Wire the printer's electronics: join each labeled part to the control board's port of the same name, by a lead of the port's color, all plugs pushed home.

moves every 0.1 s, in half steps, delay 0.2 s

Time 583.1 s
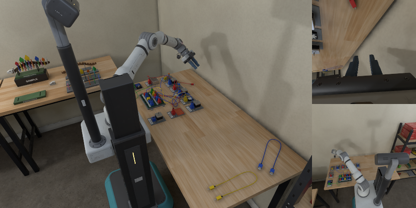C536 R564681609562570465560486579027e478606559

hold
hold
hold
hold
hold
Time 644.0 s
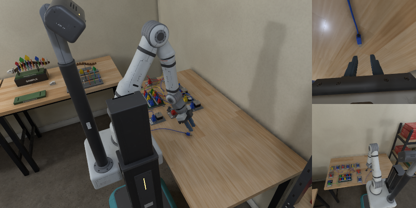C536 R535712470544587477548499588031e493570474

R500500500500500500500
hold
hold
R493504504495502494495
R486508506491504489500
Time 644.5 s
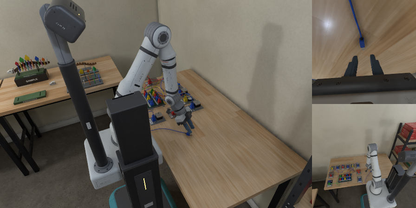C536 R535713469544586476549500587031e494571475

R483510509488504484500
R485508508488502484500
R487508509488500484500
R489510509490500484500
R494508506493500489500
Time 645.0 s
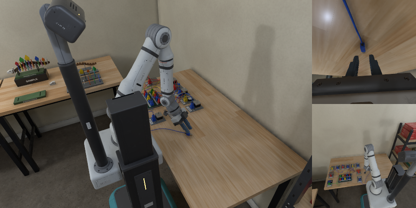C536 R531715471554578467551502586026e495577487

hold
hold
hold
hold
R496504501497500495500
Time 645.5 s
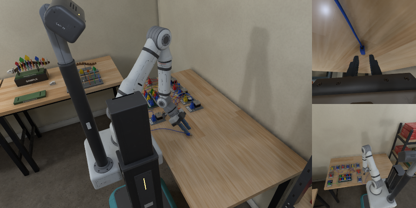C536 R531716472557574465551502586026e496580492

R496506501496500493500
hold
hold
hold
hold
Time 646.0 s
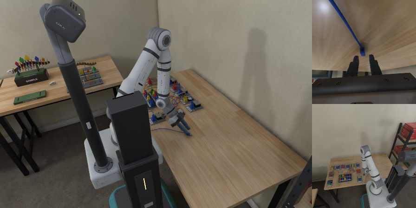C536 R530717472560571463551502586026e496582495

hold
R500500500500500500505
hold
hold
hold
R499498502
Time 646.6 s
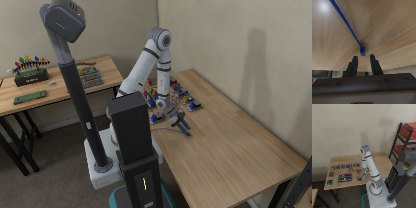C536 R530717472560571463551502586031e496582495

R503490511
R508478523
R512464535504498501500
R515458540508496502495
R517454534512496502500
R519456520514496502500
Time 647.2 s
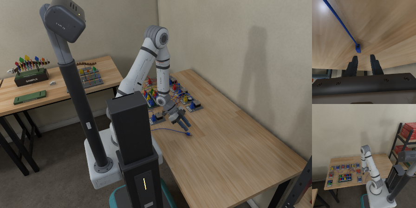C536 R532712478560572465550501586031e490576491

R529468494513502504500
R536482471513506506500
R527500458510508509500
R510510453506506514500
R489526461503502518500
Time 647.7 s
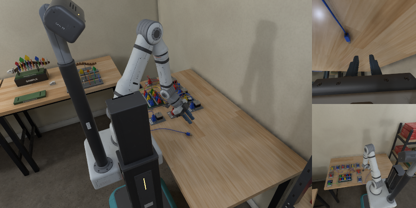C536 R539704477556578473551493586026e487568478

R477536472501498519500
R474536484499496516500
R478528489498496512500
R487516494500498506500
hold
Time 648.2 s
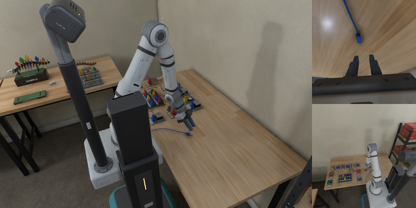C536 R535711470544586474552499585026e493570475

hold
hold
R493504504497500497500
R488508507492502491500
R485510508491502489500
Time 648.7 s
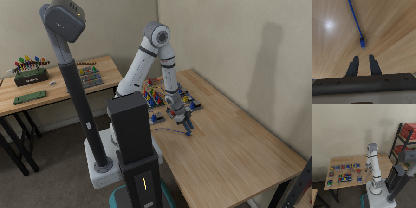C536 R534713469544586474551500586026e493571476

R487510509491500487500
R487512509491500487500
R488514511491500487500
R491516510491500487500
R492516506491500487500
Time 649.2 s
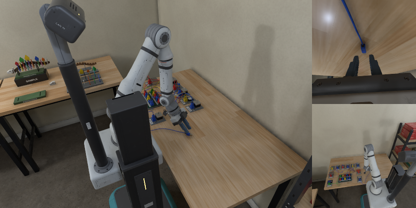C536 R530716472553578467552501585026e495577488

R496518501493500488500
R499518498495500488500
R501518496
R502516499
R502512501
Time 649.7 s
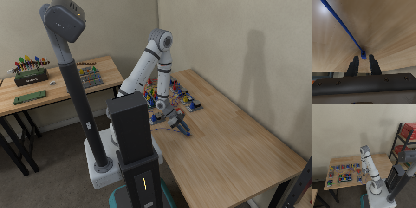C536 R529720472560571463552500585026e498586498

R500504500
hold
R500500500500500500474
R500500500
hold
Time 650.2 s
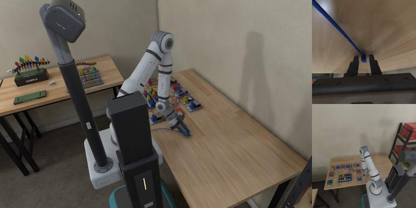C536 R530722472560571463552500585026e499588499

hold
hold
hold
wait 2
R510486507502502499500
R521470515506506495500
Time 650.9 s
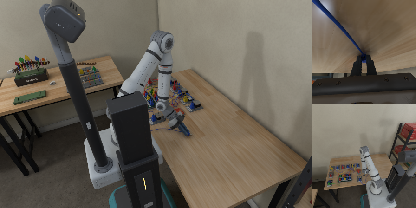C536 R530722472560571463552500585011e499588499

R527456521517516486500
R528450525530526478500
R526446531538530472500
R520444537540530472500
R503450553543526475500
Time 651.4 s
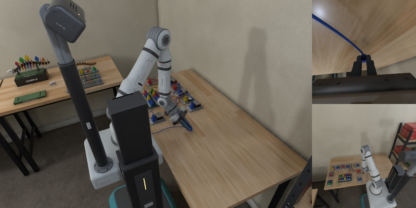C536 R535713477563570465562481576011e492578492

R485458569544522478500
R470464577544520478500
R465466579546518480500
R463464574549518483500
R462460570550518488500
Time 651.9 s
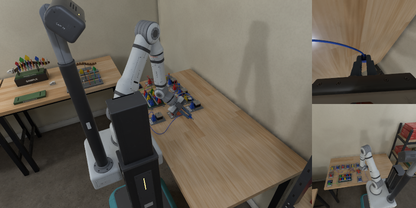C536 R534702491570567476568446550011e481572492

R458462569549518490500
R451466571550518492500
R442476572550518494500
R436484573549516498500
R432492571550516501500
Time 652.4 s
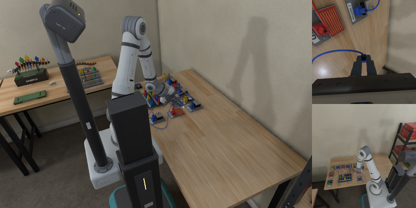C536 R523693509575565493566425509011e466565490

R429494570549518504500
R423496567548518506500
R422496564548518508500
R425494563549518511500
R429494562548520513500
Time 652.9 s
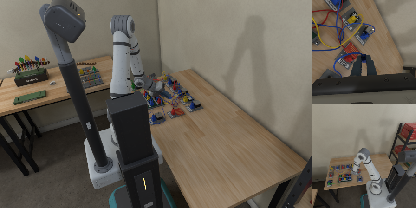C536 R503690529575565512564433463011e452564492

R431492563548520515500
R433494563546522514500
R440492567545524516500
R447498570545526518500
R457510566541526517500
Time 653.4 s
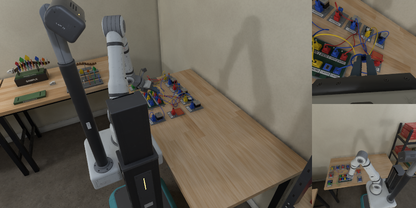C536 R485688546571565526560464428011e442565494

R462524555535526517500
R476540537527526514500
R488550519519524512500
R496548507510516507500
R498536501503508503500
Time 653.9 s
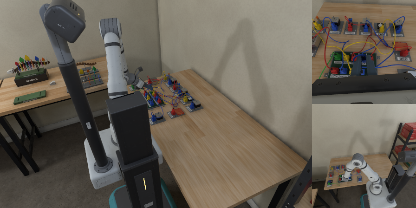C536 R476694559569566530543497410011e438571505

R501518498
R501506498
hold
hold
R487508496
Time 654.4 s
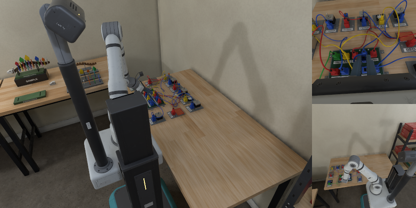C536 R475700560569567528538500407011e438575509

R477520493499500502500
R479532494
R490540497
R498538499
R498530499
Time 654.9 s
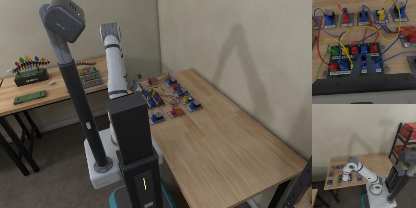C536 R472706559568568528538500407011e435578513

R498522499
R500516500
R500512500
R502512501
R502512501
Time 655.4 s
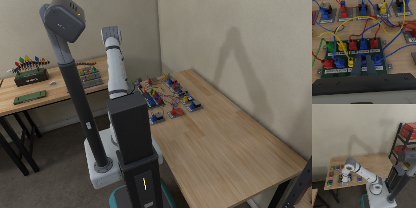C536 R471711559568567528538500407011e434583517

hold
hold
R502512501
R502518501
R502524501
R502528501
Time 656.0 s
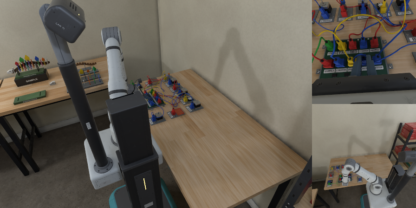C536 R471713559569567528538500407011e434584519

hold
hold
R502512501
R502504501496500505510
R502502501497500503509
